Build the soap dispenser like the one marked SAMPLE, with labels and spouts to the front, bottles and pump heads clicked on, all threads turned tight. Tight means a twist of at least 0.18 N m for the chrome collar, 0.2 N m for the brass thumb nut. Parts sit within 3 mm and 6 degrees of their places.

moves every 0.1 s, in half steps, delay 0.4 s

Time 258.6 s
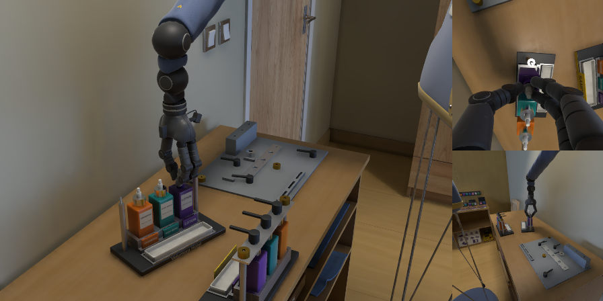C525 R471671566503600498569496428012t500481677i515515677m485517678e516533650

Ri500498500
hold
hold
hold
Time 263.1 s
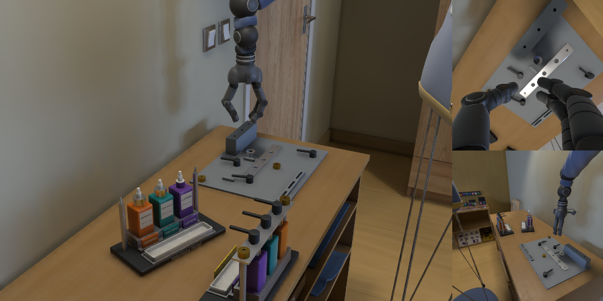C525 R517669666500600499598500522035t500470677i515528678m485528678e596535722

R505562505500484502500
R504538499500492502500e494524497
R502516498e504522501
Re504512501
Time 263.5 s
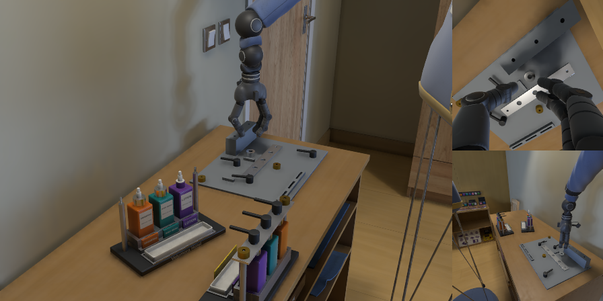C525 R521688676501600500591499541035t500470677i515528678m485528678e596540722

hold
hold
R501498496
hold
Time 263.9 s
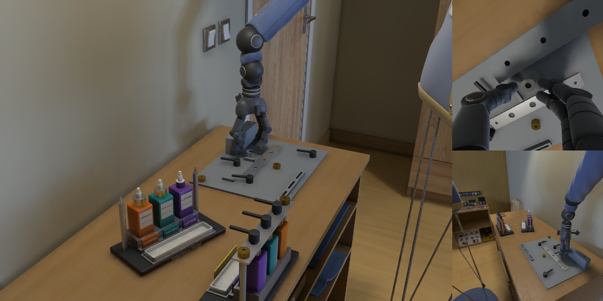C525 R521699677500600500588500548035t500470677i515528678m485528678e594544722

hold
hold
R500496498
hold
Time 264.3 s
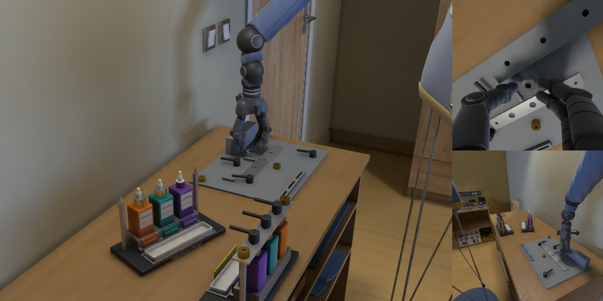C525 R521699677500600500588500548035t500470677i515528678m485528678e594544721

hold
hold
hold
hold
hold
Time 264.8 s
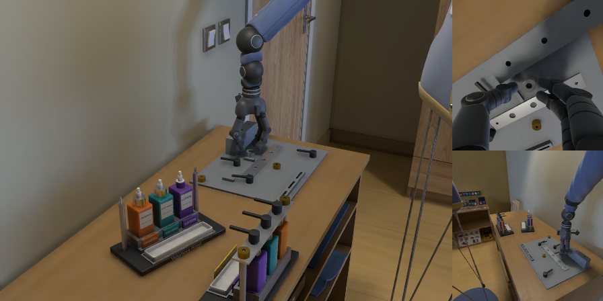C525 R521699677500600500588500548035t500470677i515528678m485528678e594544721

hold
R504496499
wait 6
R502510498500498500500
R502522498
R502524498
R500518498e496518497
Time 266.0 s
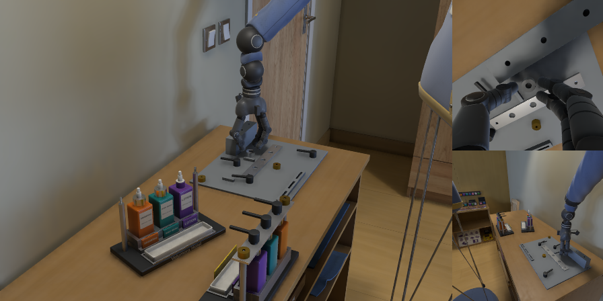C525 R521698677500600500588500548035t500470677i515528678m485528678e594544721

R502508498
hold
hold
hold
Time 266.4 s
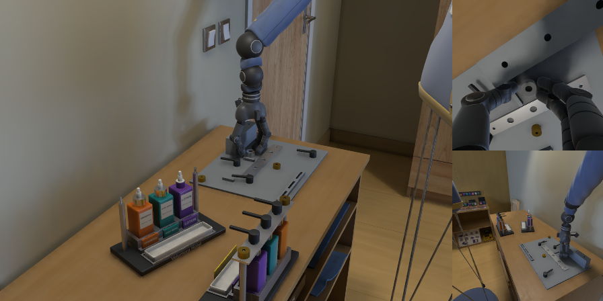C525 R521703677500600500587500549035t500470677i515528678m485528678e592546721

Rt500505500i500496500m500495500
Rt500506500m500494500
Rt500506500i500496501
Rt500506500i500496501m500494500
Rt500501500i500495500m500499500
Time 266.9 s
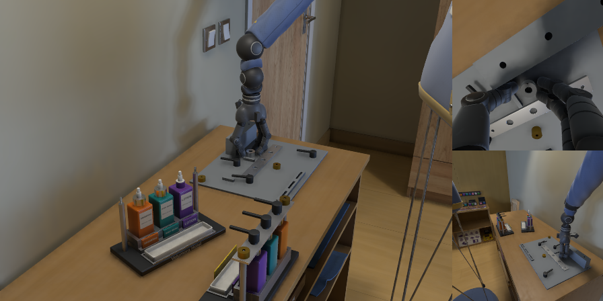C525 R521704677500600500587500549035t500470677i515528678m485528678e592547721

Ri500494499
R502498498i500494499
Rt500503499i500499500m500497499
Rt500508497i500497499m500494498
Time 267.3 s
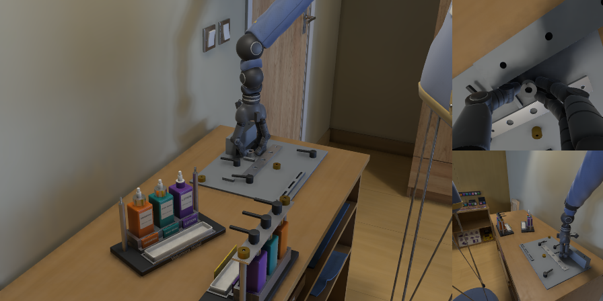C525 R521704677500600500587500549025t500476677i515524679m485524679e592547721

Rt500512496i500494498m500491497
Rt500512496i500492497m500491497
Rm500491497
Rt500511496m500490497
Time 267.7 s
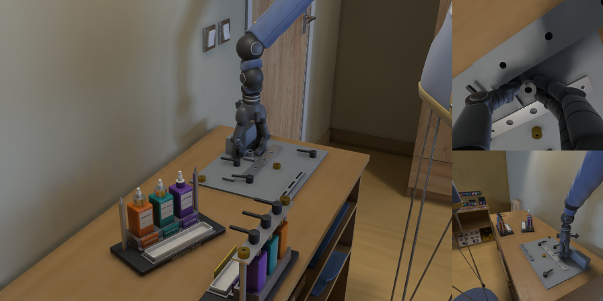C525 R521704677500600500587500549024t500475677i515520678m485523679e592547721

Ri500492497
Rt500512496
R502492498
R502474498i500491497
R501452496500502500500m500490497
R496424487500506500500
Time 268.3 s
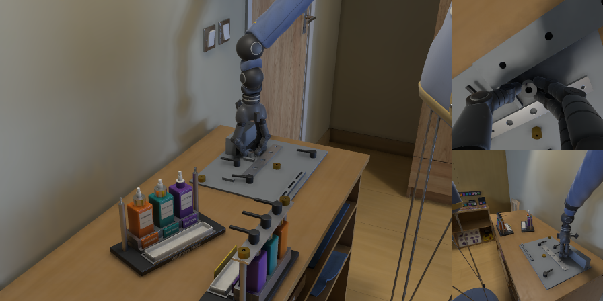C525 R521704677500600500587500549021t500477677i515519678m485522678e592547721

R493406477500508500500
R486404461500510500500
R478408446500510498500e477478492
R470422431500510498500
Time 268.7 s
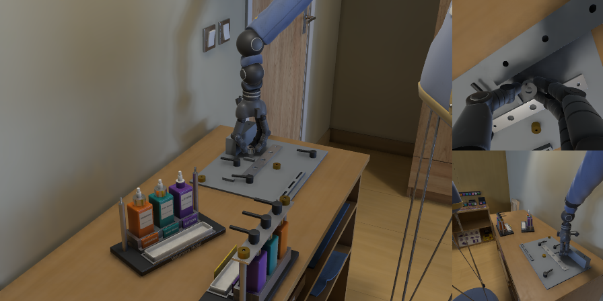C525 R521699677500600500588500548021t500478677i515519678m485522678e595546722

R465436420500510498500
R464450414500510498500
R459458407500510498500
R462470405500510498500e413490459
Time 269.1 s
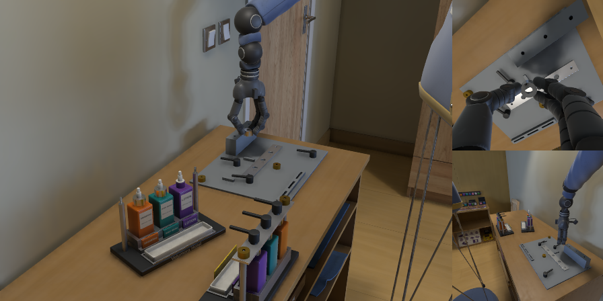C525 R518679669499600500591501542021t500478677i515519678m485522678e597541723

R460478403500510500500e410490452
R460482405500510500500
R460486405500510498500
R460488403500508500500
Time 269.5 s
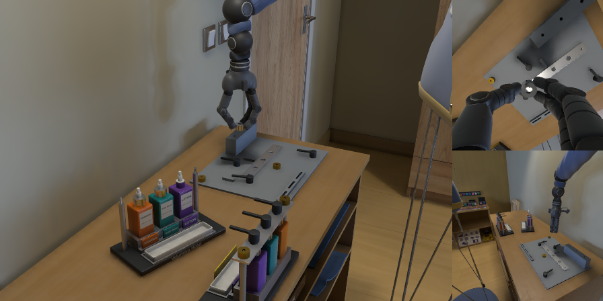C525 R509668651500600500594500534021t500478677i515519678m485522678e583539717

R458486401500508500500e418498439
R460486405500510500500e420496438
R458486403500510500500
R458486401500510500500
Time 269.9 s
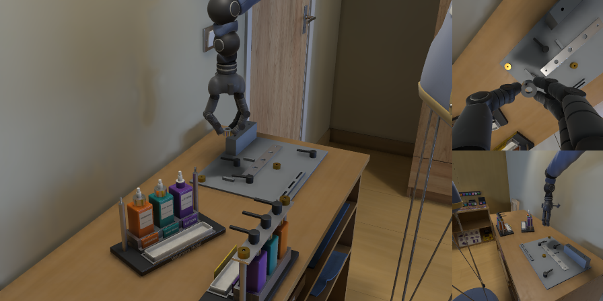C525 R500664630501600501596499527021t500478677i515519678m485522678e563537705

R460488403500510500500
R458486403500510502500e436502428
R460486403500510502500e439496424
R460484403500510500500
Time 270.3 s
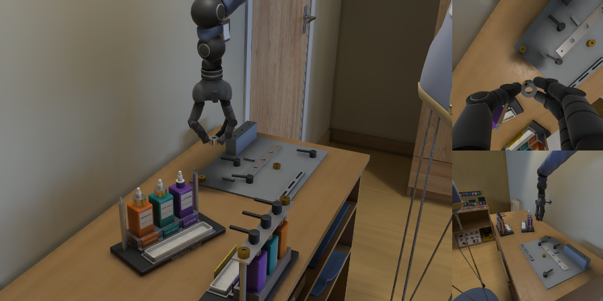C525 R490662608501600501598499520021t500478677i515519678m485522678e545536690

R460488403500510500500e442486414
R461498407500510502500e447478411
R465506420500508502500e457492421
R481520453500506500500e475516454
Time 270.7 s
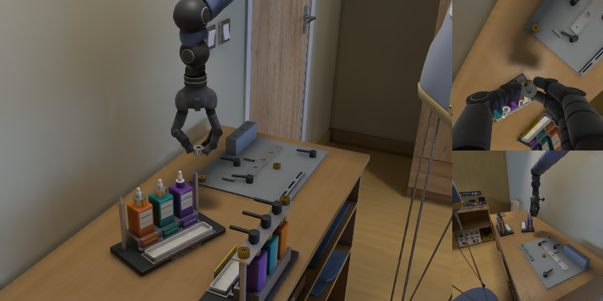C525 R480660587501600501599499512021t500478677i515519678m485522678e530536673

R496530485
R502522500
hold
R504500499
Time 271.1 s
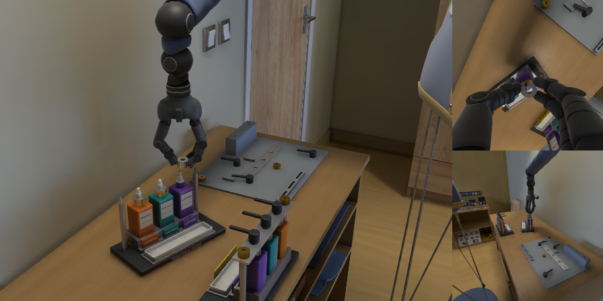C525 R471660567501600501600499505021t500478677i515519678m485522678e518533654

hold
hold
hold
hold
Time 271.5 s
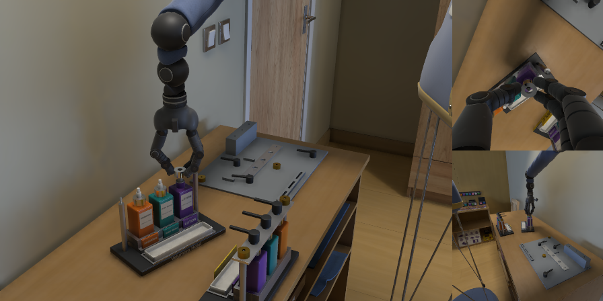C525 R470665566502600501600498503021t500478677i515519678m485522678e517536652

hold
R502496498
hold
hold
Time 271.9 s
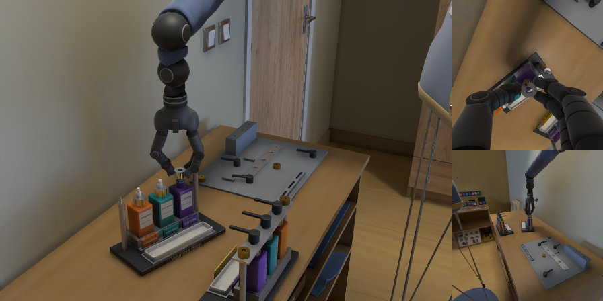C525 R470665565502600501600498503021t500478677i515519678m485522678e517537651

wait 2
R502498498
R502502498
R502506498
R502506498
R502506498
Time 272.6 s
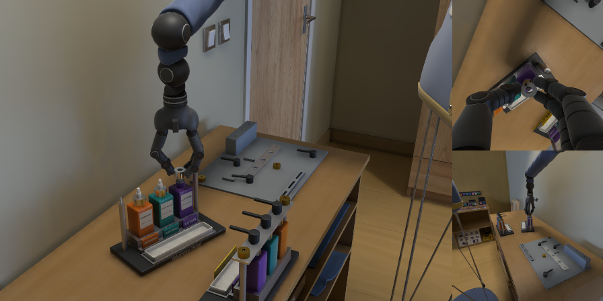C525 R470665565502600501600498503021t500478677i515519678m485522678e517536652

R502506498
R502506498
R502506498
R502508498
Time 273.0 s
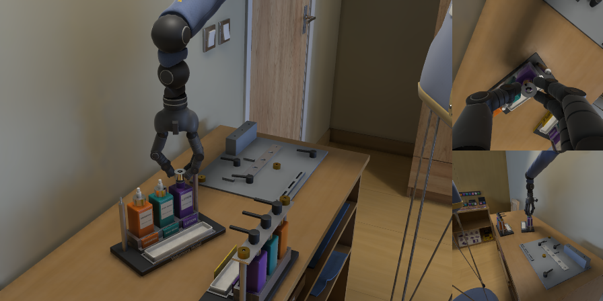C525 R470666565502600501600498503021t500478677i515519678m485522678e517537651

R500508498
R502506498
R502506498
R502508498
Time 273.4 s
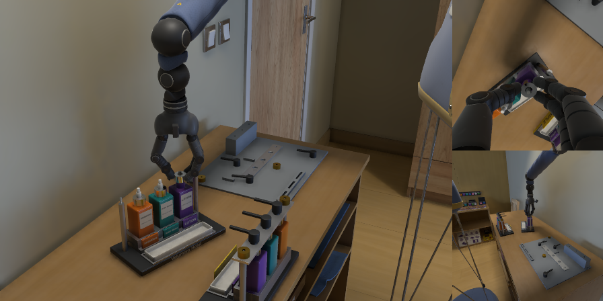C525 R470668565502600501600498504021t500478677i515519678m485522678e517539651

hold
R502496498
hold
hold
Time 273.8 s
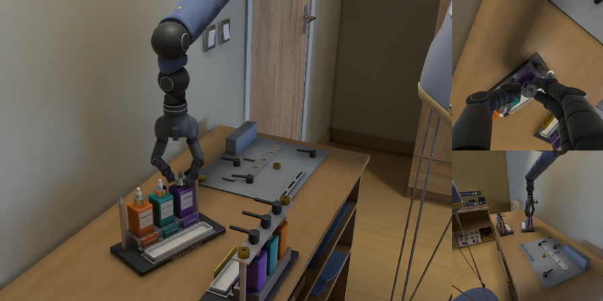C525 R470671565502600501600498503021t500478676i515519678m485523678e516540651

R502496498
hold
hold
R502496498498514500500
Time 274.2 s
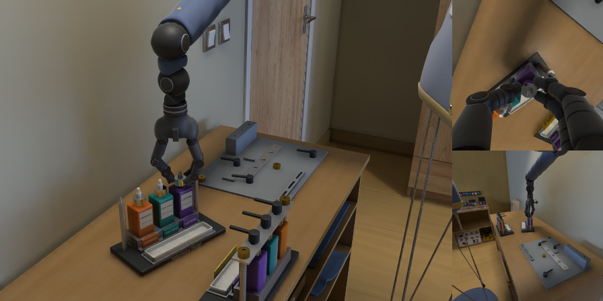C525 R470671565502600501600498503021t500478676i515519678m485523678e516540651

R502496500498532500500t500510496
R504498501500560500500
R504498501502586500500
R504498499500596500500e508528513
R504496499500596500500
R504496499500594500500
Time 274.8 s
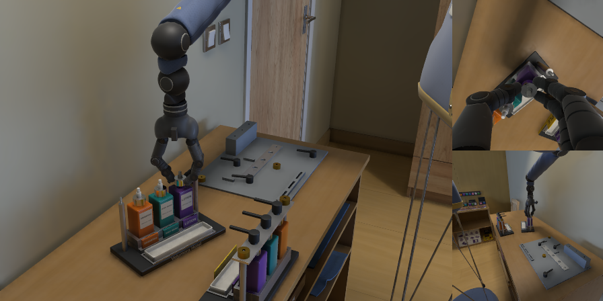C525 R470671565502600500600498492021t500478676i515519678m485523678e517542652

R505498497500594500500t500510497i500492497m500491497e507526507
R505496497500594500500
R505498497500594500500
R503498496500590500500t500510497
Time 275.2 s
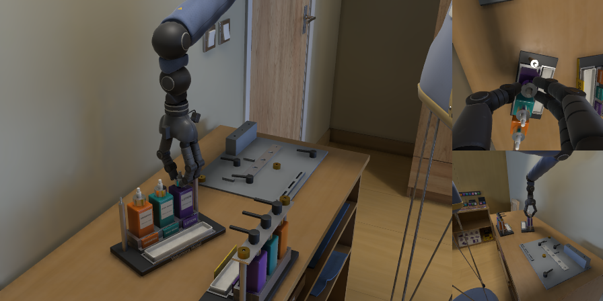C525 R471671566501600499572498430021t500478676i515519678m485523678e519547655

R503498496500558500500
hold
hold
hold
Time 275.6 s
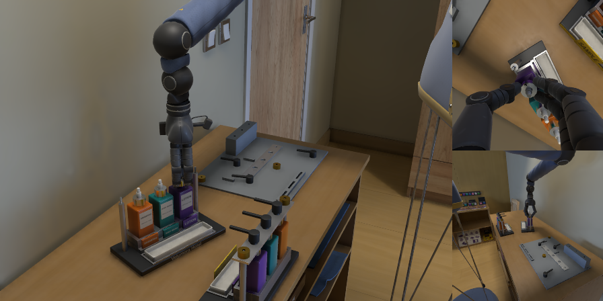C525 R472671566500600498508498400021t500477676i515519678m485523678e521553657

R500496498504496501500t500505499i500496499m500495499e490484486
R498496498506488501500t500501500i500499500m500499500e483466477
R498496498504458501500t500499500i500501500m500501500e486456484
R498498500500428500500t500498500i500503500m500503500
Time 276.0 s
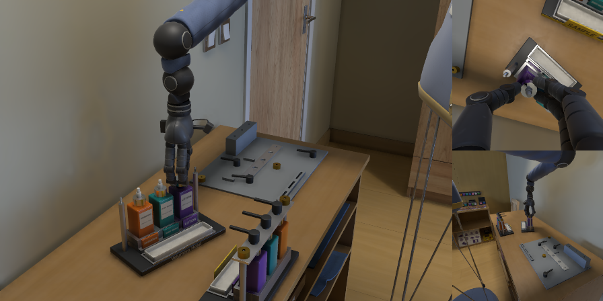C525 R472671565500600498482498402021t500477677i515519678m485522678e521555657

R500498500500412500500t500497500i500503500m500504500
R500496500500408500500m500503500e495476493
R500496498500410500500t500499499i500500499m500501500
R500496498500410502500
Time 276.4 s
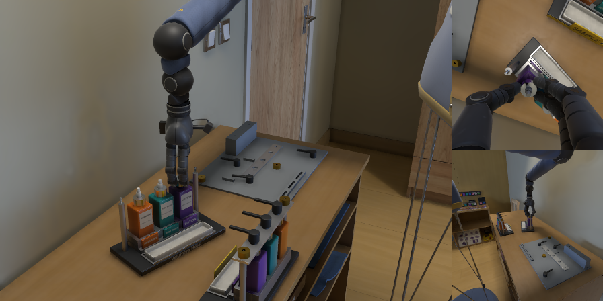C525 R471671565500600501497500400023t500476677i515520678m485523678e519549654

R503498496500410502500e493478491
R502498498500412500500
R501494496500412500500i500501500
R501496496500414500500
